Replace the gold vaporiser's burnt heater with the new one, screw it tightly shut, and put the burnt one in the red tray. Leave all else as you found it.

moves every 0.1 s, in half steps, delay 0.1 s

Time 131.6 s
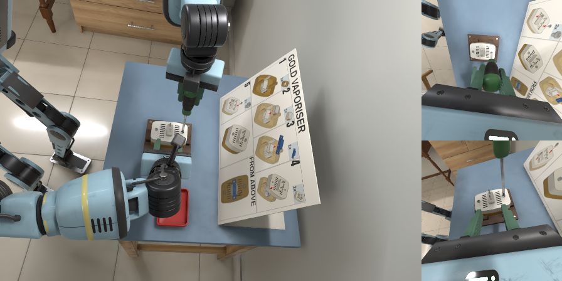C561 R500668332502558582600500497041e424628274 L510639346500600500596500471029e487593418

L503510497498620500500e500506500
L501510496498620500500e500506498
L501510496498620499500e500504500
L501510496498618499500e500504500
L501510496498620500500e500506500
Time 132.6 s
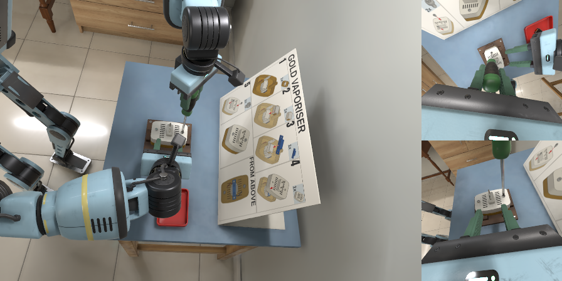C561 R501668332502558582600500497041e424628274 L511639344500600500438500421029e487593417

hold
L500494500
L500480500500492500500
L500478502500452500500
L500490502500408500500
L501500504500388500500e501496504
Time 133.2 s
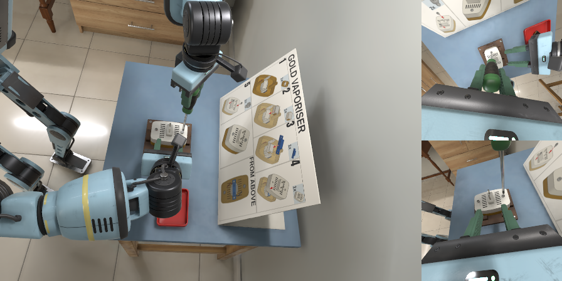C561 R501668332502558582600500497041e424628274 L511636344500600500458500409029e487592417

L500500502500384500500
L499498502500382502500
L499498502500382502500e500498502
L499500504502382501500
L499500502502384500500
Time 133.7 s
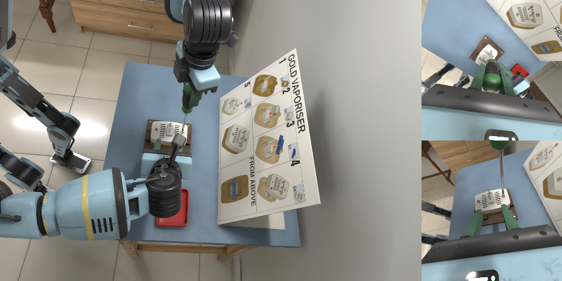C561 R501668332502558582600500497041e424628274 L511636345500600500552500414029e487592418

L498500500502384500500e499498502
L497500503500382500500
L496500501500382500500
L496502501500382502500e500498502
L498500499500382502500
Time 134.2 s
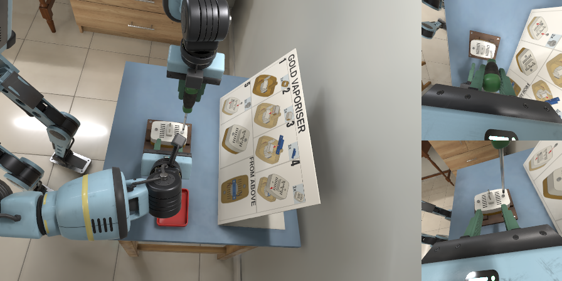C561 R501668332502558582600500497041e424628274 L510636346500600500600500506029e487592418

L498498499500384500500
L497498497500384500500e500496498
L497500497500382502500
L499500496500382502500
L500500498500382500500e501498496
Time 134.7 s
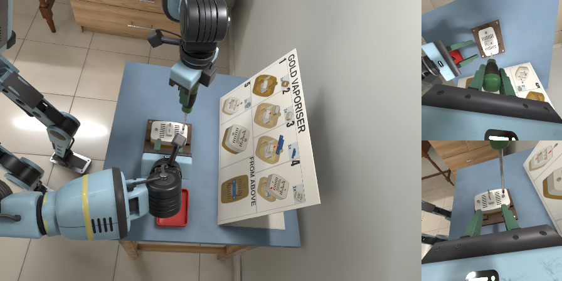C561 R501668332502558582600500497041e424628274 L509636345500600500541500591029e487591418

L501500498500384500500
L501500498500382500500
L501500498500382500500e500494498
L501500498500392500500
L501504498500432500500
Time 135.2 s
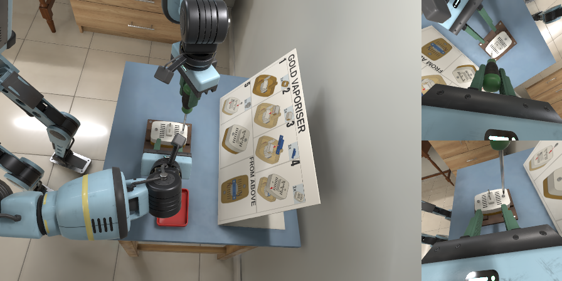C561 R501668332502558582600500497041e424628274 L510636344500600500438500578029e487591417

L500512500500474502500
L500518500
L500522500500508500500
L499516502500548498500
L499510502500592498500e501502504
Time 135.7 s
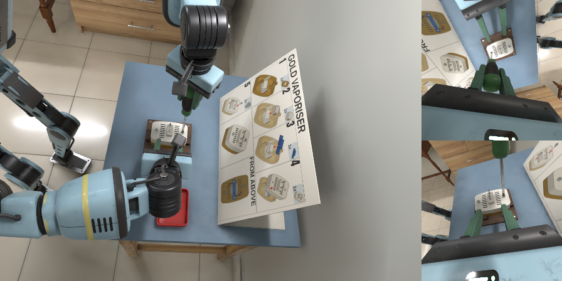C561 R501668332502558582600500497041e424628274 L510639344500600500418500557029e487592417

L500510502500614500500e500504502
L501510504500618500500e501504504
L501510504500618500500e500504508
L501510504500618498500e501504504
L503512503500620498500e501504504
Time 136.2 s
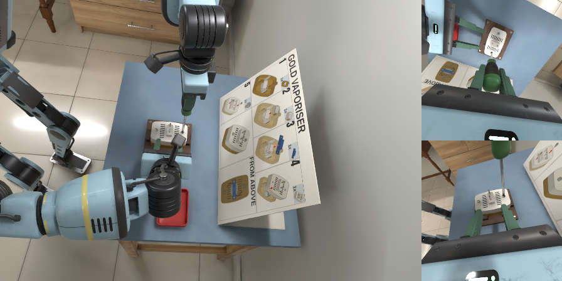C561 R500668332502558582600500497041e424628274 L509639345500600500501500600029e487592418

L503512503500620500500e500504502
L504512501500620500500e500506500
L504512501500618500500e500506500
L504512501500618498500e500506502
L504512501500620498500e500506502
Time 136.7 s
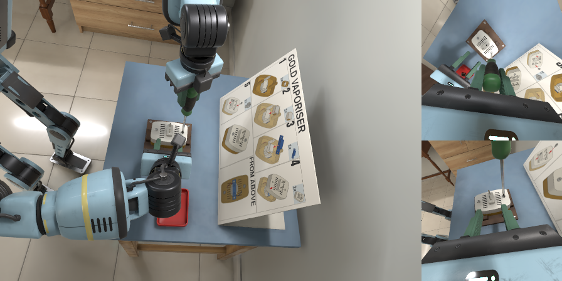C561 R501668332502558582600500497041e424628274 L510639345500600500589500545029e487592418

L504512499500620500500e500506500
L504512499500618500500e500506500
L504512499498618499500e500506502
L504512499498620500500e500506500
L501512498500620500500e500506498
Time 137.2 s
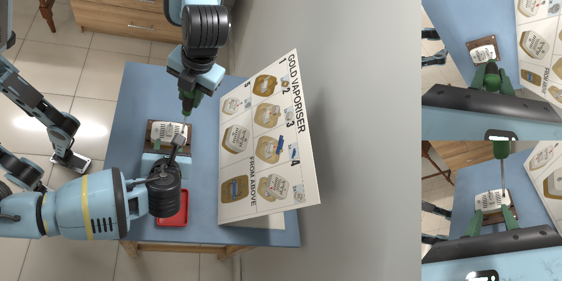C561 R501668332502558582600499497041e424628274 L511639345500600500582500442029e487592418

L501512496500618498500e500506500
L501512496500620500500e500504498
L501512498500620500500e500506498
L500512498498620500500e500506502
L500512498498610500500e500506502
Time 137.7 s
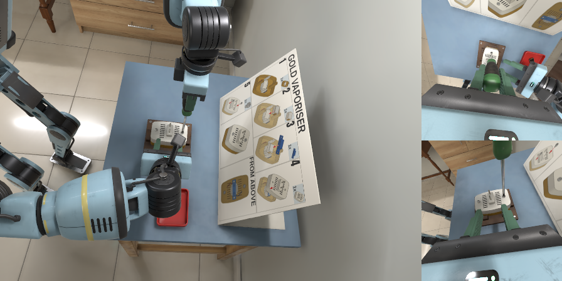C561 R501668332502558582600499497041e424628274 L511639345500600500485500401029e487592417

L500512498500570500500
L500512500500528500500
L500512500
hold
L500508500
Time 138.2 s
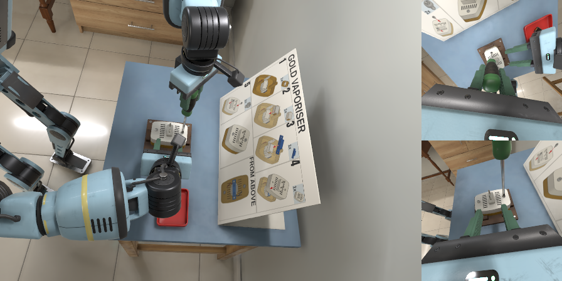C561 R501668332502558582600500497041e424628274 L511639344500600500437500422029e487592417

L500494500
L502480500500492500500
L502480500500452500500
L500490502500408500500
L500498502500386502500e500494500
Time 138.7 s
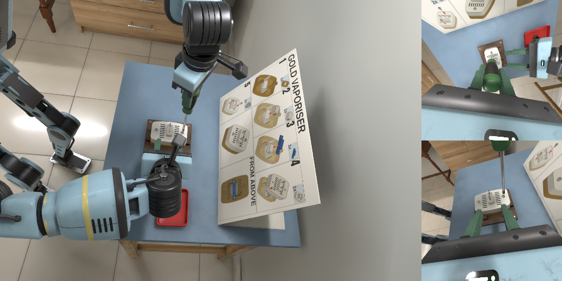C561 R501668332502558582600500497041e424628274 L511636344500600500458500409029e487591417

L501500504500384502500
L500500502502384500500
L499500502502382500500e500498500
L499498502500382500500
L499498502500382500500
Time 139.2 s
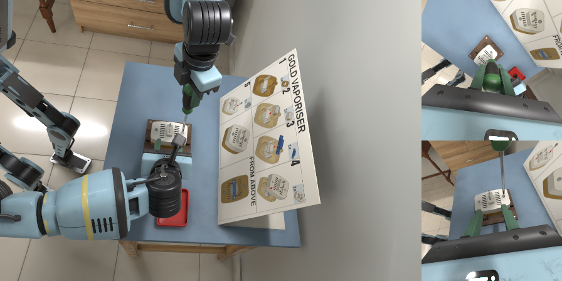C561 R501668332502558582600500497041e424628274 L511636345500600500561500420029e487591417

L497502503500382502500e500498502
L496500501500384502500
L498498500500384500500
L496500501500382500500e500496502
L496500499500382502500
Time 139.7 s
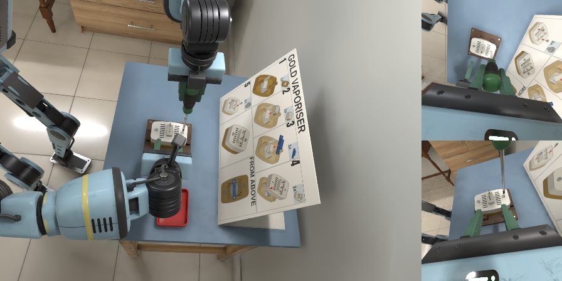C561 R501668332502558582600500497041e424628274 L510636345500600500599500517029e487591418

L498500499500382502500
L497502497500384502500e500494498
L497500497500384500500
L500498498500382500500
L500500498500382502500
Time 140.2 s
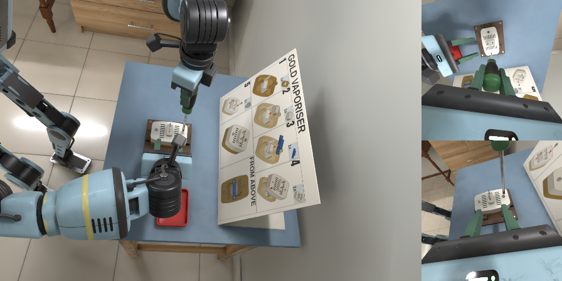C561 R501668332502558582600500497041e424628274 L510636345500600500531500595029e487589418

L500500498500382502500e500494498
L500500498502382500500
L501498498502384500500
L501500498500390500500
L501506498500430500500
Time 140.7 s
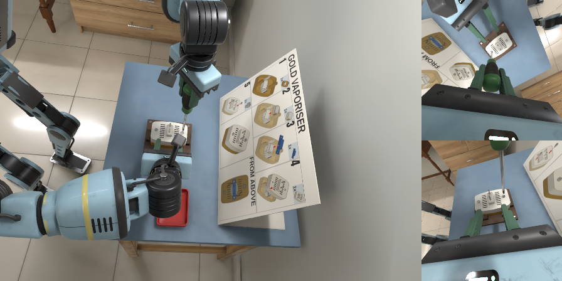C561 R501668332502558582600500497041e424628274 L510636344500600500424500565029e487589417

L500512500500474500500
L500518500e500502502
L500522500500508500500
L500514500500548500500
L500512502500592500500
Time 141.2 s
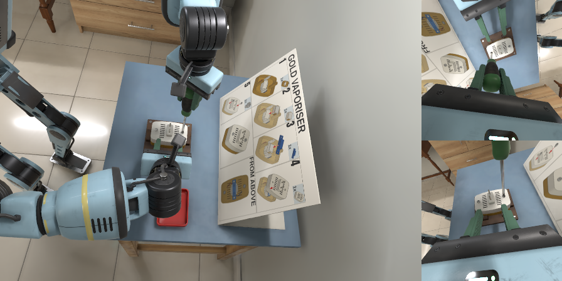C561 R500668332502558582600500497041e424628274 L510639344500600500426500567029e487590417

L500512502498614500500e501504506
L501512504498618500500
L501512504498620499500
L501512504498620499500
L502512501500618498500e500504502
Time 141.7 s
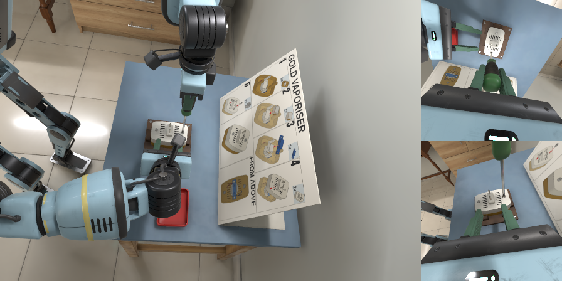C561 R500668332502558582600499497041e424628274 L509639345500600500512500599029e487591418

L502512501500618498500e500502502
L504512501500620500500e500504500
L504512501498620500500e500506502
L504512501498620499500e501506504
L504512501498618499500e501508504
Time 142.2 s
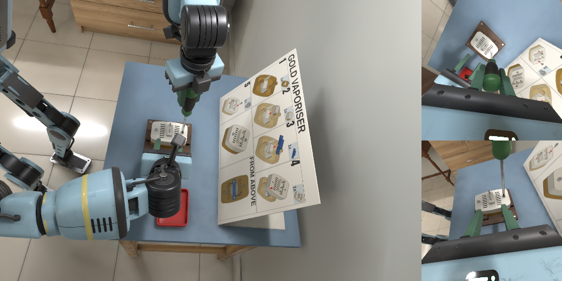C561 R501668332502558582600500497041e424628274 L510639345500600500594500535029e487591418

L504512499500618498500e500508502
L505512497500620498500e500506500
L505512497500620500500e500506498
L503512497498620500500e500506500
L503512497498618499500e501506498
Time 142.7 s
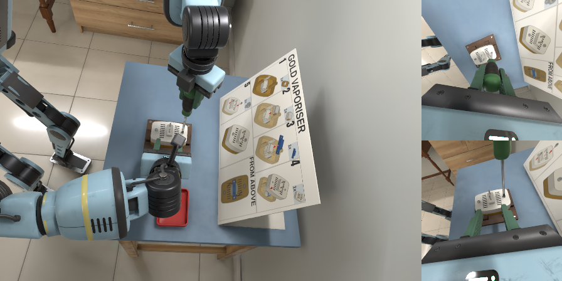C561 R500668332502558582600500497041e424628274 L511639345500600501574501433029e487591418

L501512498498620499500e500506502
L501512496498620500500e500508500
L501512496498620500500e500506500
L499512496500618500500e500506498
L499512496498610500500e500508500
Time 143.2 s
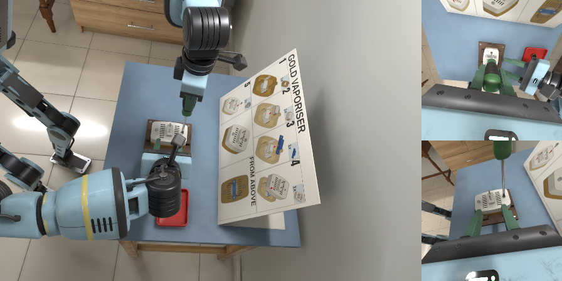C561 R501668332502558582600500497041e424628274 L511639344500600500465500406029e487592417

L500512498498570500500
L500512500500528500500
hold
hold
L502496500
L502482500500492500500
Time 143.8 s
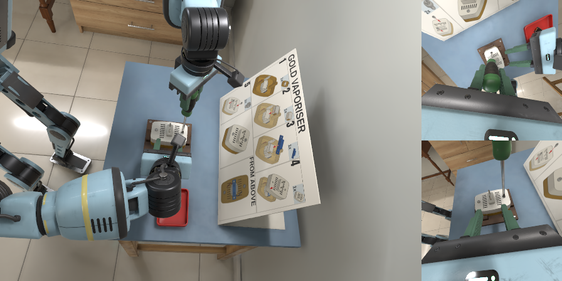C561 R500668332502558582600500497041e424628274 L511639344500600500438500422029e487592417

L500480502500452500500
L499490502500410500500e499492504
L501498504500388500500e500494506
L503498503500382500500
L501502504500382502500
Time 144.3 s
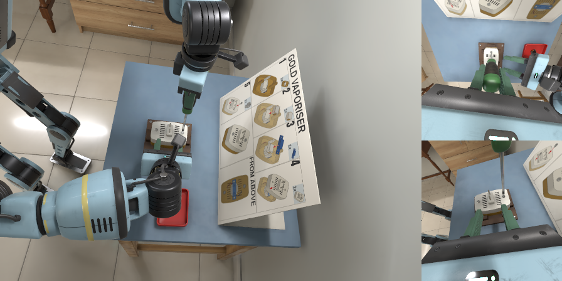C561 R501668332502558582600500497041e424628274 L511636344500600500489500401029e487590417

L499500502500384502500e500498502
L497500503500384502500
L497498503502382500500e499494504
L499498502502382500500
L498500500500384502500
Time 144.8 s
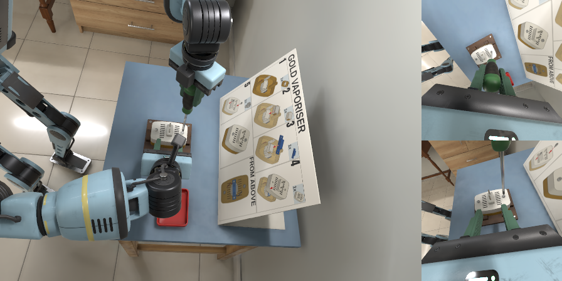C561 R501668332502558582600500497041e424628274 L511637345500600500583500444029e487590418

L496502499500384502500e500496500
L496500499500382500500
L496498499500382500500
L498500499500382502500e500496498
L500500498500382502500
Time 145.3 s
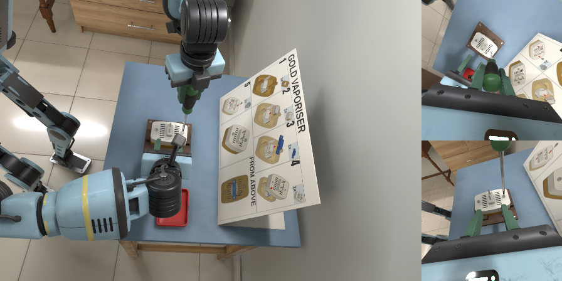C561 R501668332502558582600500497041e424628274 L510636345500600500588500547029e487590418

L497498497500382500500
L497500497500382500500e500496500
L500500498500384500500
L501500498500382502500
L500500498500382502500e500496498
